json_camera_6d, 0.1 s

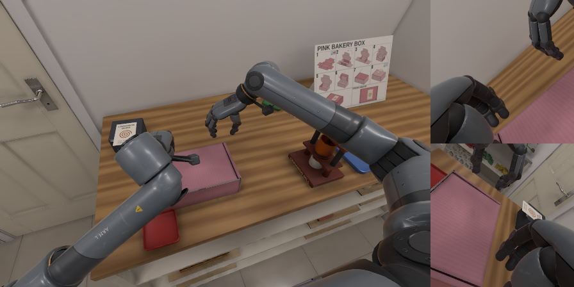R 28 -40 663, 0 62 78, -100 4 -4, 43, tips 17 18 124, 26 79 125, 6 75 125, -15 76 121. L -131 42 568, -2 55 83, 17 82 -54, 43, tips 17 -16 123, 26 -76 124, 6 -76 124, -15 -75 121. Base. Head -17 47. Camera 1466, 0 -68 -73
{"right": {"position": [0.028, -0.040, 0.663], "rotation": [0.056, 0.780, -0.623, -0.998, 0.041, -0.038], "gripper": 0.043, "thumb": [0.017, 0.018, 0.124], "index": [0.026, 0.079, 0.125], "middle": [0.006, 0.075, 0.125], "ring": [-0.015, 0.076, 0.121]}, "left": {"position": [-0.131, 0.042, 0.568], "rotation": [0.985, -0.132, 0.108, 0.170, 0.823, -0.541], "gripper": 0.043, "thumb": [0.017, -0.016, 0.123], "index": [0.026, -0.076, 0.124], "middle": [0.006, -0.076, 0.124], "ring": [-0.015, -0.075, 0.121]}, "base": [0.000, 0.000, 0.000], "head": [-0.290, 0.824]}

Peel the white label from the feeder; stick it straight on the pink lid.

{"right": {"position": [0.073, -0.028, 0.652], "rotation": [-0.037, 0.741, -0.671, -0.997, 0.019, 0.077], "gripper": 0.038, "thumb": [0.017, 0.020, 0.124], "index": [0.025, 0.074, 0.125], "middle": [0.006, 0.073, 0.125], "ring": [-0.015, 0.073, 0.121]}, "left": {"position": [-0.167, 0.033, 0.584], "rotation": [0.977, -0.159, 0.141, 0.203, 0.892, -0.404], "gripper": 0.037, "thumb": [0.017, -0.021, 0.123], "index": [0.026, -0.073, 0.124], "middle": [0.006, -0.074, 0.124], "ring": [-0.016, -0.076, 0.121]}, "base": [0.000, 0.000, 0.000], "head": [-0.289, 0.824]}
